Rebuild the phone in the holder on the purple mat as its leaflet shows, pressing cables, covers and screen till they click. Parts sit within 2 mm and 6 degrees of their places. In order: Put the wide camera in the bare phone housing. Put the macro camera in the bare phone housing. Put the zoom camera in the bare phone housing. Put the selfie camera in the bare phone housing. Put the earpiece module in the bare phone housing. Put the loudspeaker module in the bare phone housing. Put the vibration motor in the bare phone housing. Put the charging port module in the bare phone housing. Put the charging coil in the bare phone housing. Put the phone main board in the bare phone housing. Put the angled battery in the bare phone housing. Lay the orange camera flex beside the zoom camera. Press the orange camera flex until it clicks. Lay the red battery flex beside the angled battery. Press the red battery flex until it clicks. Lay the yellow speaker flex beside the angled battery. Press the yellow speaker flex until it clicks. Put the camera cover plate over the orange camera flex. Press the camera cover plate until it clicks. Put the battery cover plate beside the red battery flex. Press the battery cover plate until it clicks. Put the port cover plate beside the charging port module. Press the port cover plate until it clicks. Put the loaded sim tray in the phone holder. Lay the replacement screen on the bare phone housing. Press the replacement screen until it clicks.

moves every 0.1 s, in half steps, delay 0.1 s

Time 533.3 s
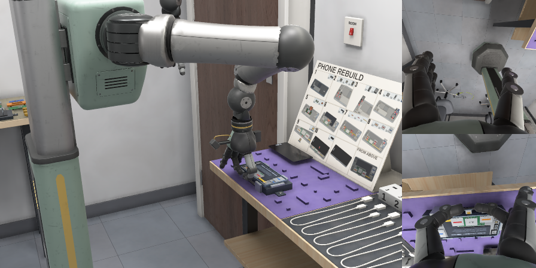C520 R526651583500600501461499592019t500481629i523594637m500518630r477589640e548548520 L476593699500600500539500408126t500576645i523426647m500426647r477426647e408511723

Ri500507494
Ri500507494r500510491
R499500499503500494500t500503500m500497500r500511491
R497500497508500483500t500505500m500495500
R496500496511500474500
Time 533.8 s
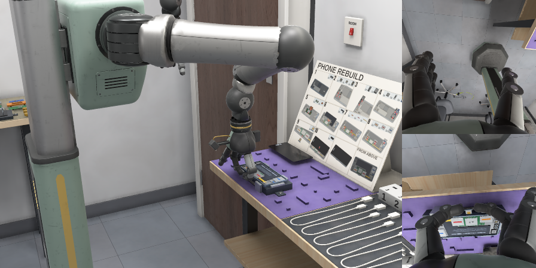C520 R527651583504600502461499592016t500482629i523602630m500515630r477598633e548548520 L476593699500600500539500408126t500576645i523426647m500426647r477426647e408511723

R497500497512500473500t500504500m500495500
R496500499512500473500t500503500m500495500
R496500499512500473500t500503500m500495500e501512517
R497500497512500473500t500504500m500495500
R497502497512500473500t500504500m500495500
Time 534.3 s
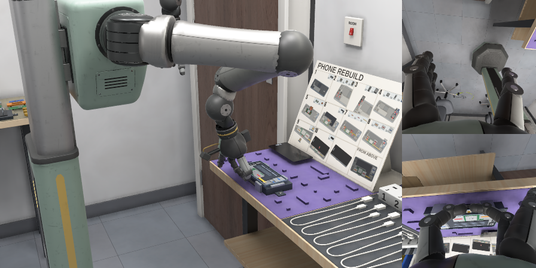C520 R527651583528595513461499592003t500487629i523603629m500508630r477603629e548551521 L476593699500600500539500408126t500576645i523426647m500426647r477426647e408511723

R497500497509500478500t500504500
R497498500t500504500
R500500500t500500499
R504500501t500502498i500498502m500496497r500498502
R507498501i500496503r500496503
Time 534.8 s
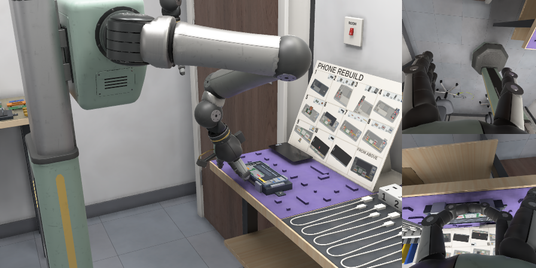C520 R527652583539590518461499592000t500490629i523603629m500505631r477603629e548554526 L476593699500600500539500408126t500576645i523426647m500426647r477426647e408511723

R509498503501500499500i500495504m500496498r500495504
R507498501i500496503r500496503
R507498501i500494504r500494504
R507498501i500494504r500494504
R506500503i500495504r500495504
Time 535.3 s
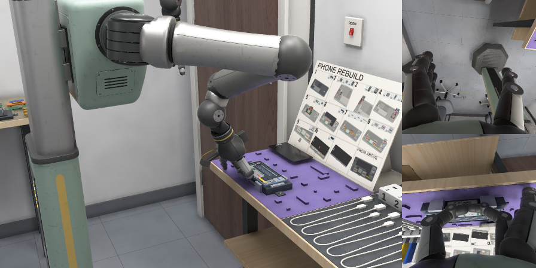C520 R529651584540590518461498592000t500491629i523595635m500504631r477595635e548554524 L476593699500600500539500408126t500576645i523426647m500426647r477426647e408511723

R506500503
Rt500501499
R501500499499502504500
R496496496497502509500m500498499
R493484496493500516500i500500499
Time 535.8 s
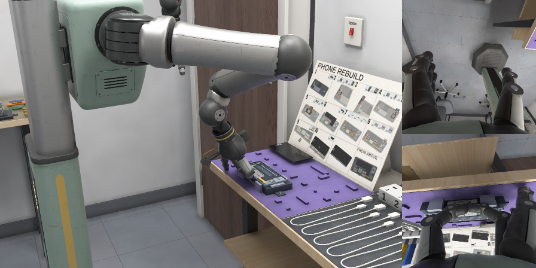C520 R529651584538591518461498592000t500490629i523591638m500504630r477591638e548553523 L476593699500600500539500408126t500576645i523426647m500426647r477426647e408511723

R493468496488500524500t500501499r500500499e504458490
R498454496485500533500i500500499e502444480
R507444498484500537500i500501500r500500499e501444476
R510452501488500530500i500500501r500501500e498458484
R504474501493500516500r500500501
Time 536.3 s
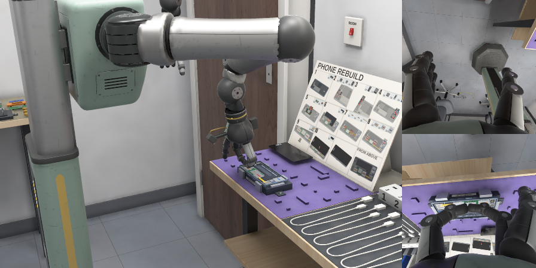C520 R529641584513599507461499592000t500490629i523592637m500504630r477591638e548543519 L475593699500600500539500408126t500576645i523426647m500426647r477426647e408511723

hold
Ri500500499
Ri500501499r500500499
Rt500497503m500502502r500501499
Rt500477513i500504497m500519514r500504497
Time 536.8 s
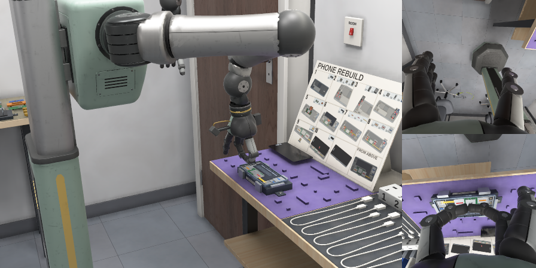C520 R529639584509599505461499592000t500490629i523591638m500504630r477590638e548540518 L476593699500600500539500408126t500576645i523426647m500426647r477426647e408511723

Rt500445514i500507494m500559516r500508494
Rt500424501i500509492m500586499r500510492
Rt500434490i500508493m500570488r500508493
Rt500453481m500537485
Rt500474484m500518488
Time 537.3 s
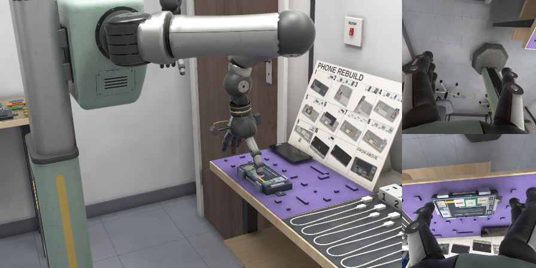C520 R529639584509599505461499592126t500415638i523601630m500590638r477601630e548540518 L476593699500600500539500408126t500576645i523426647m500426647r477426647e408511723

Rt500488490m500510492
hold
R507498507t500505504i500496503m500497501r500496502
R519496523501500501500t500504504i500494504m500495503r500494504
R534496543500500503500t500504504m500494503r500495503
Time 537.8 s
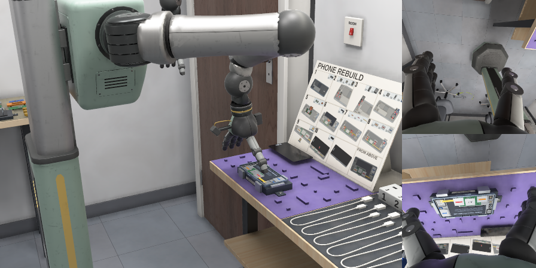C520 R531639585509599505461499592126t500401628i523600630m500599631r477600630e548540519 L476593699500600500539500408126t500576645i523426647m500426647r477426647e408511723

R547500558499500504500t500505504i500495503m500494503r500494503
R557500568499500504500i500495503m500495503r500495503
R560502570499500504500i500499501m500499501r500499501
R562502575499500504500t500511507i500495503m500494503r500496503e502498571
R562504575t500501501i500498501m500499500r500498501e497496579
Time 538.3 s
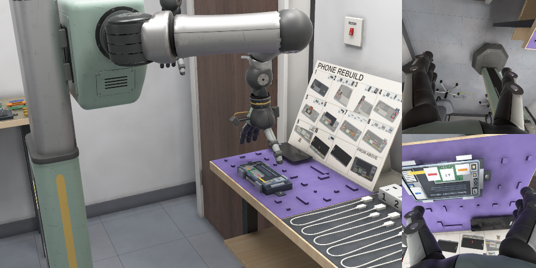C520 R545640603504600504461498592126t500406633i523594634m500592635r477593634e550540531 L476593699500600500539500408126t500576645i523426647m500426647r477426647e408511723

R562506575500500503500t500505503i500498501m500497502r500497502e495502578
R559510572500500503500t500496498m500502499r500500499e491510580
R554512565500500503500t500497498m500502499
R550512558500500503500r500501499
R543514548
